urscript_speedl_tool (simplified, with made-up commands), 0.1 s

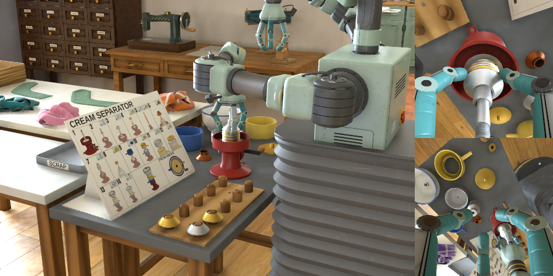R 225 294 1904, 0 100 0, -1 0 -100, 39, tips 0 -28 146, 24 14 146, -24 14 146. L 75 529 1689, 0 100 0, -93 0 36, 54, tips 0 34 147, 31 -18 147, -31 -18 147. Base. Camera 675, 0 32 95, 100 0 0

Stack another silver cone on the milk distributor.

right: speedl(in_tool([0.000, 0.000, 0.000, 0.00, 0.00, 0.00]), a=5)
right: rq_move(183)
right: set_thumb([0.000, 0.000, 0.000])
right: set_index([0.000, 0.000, 0.000])
right: set_middle([0.000, 0.000, 0.000])
left: speedl(in_tool([0.006, -0.004, 0.003, 0.00, 0.00, 0.00]), a=5)
left: rq_move(184)
left: set_thumb([0.000, 0.000, 0.000])
left: set_index([0.000, 0.000, 0.000])
left: set_middle([0.000, 0.000, 0.000])
set_base([0.000, 0.000, 0.00])
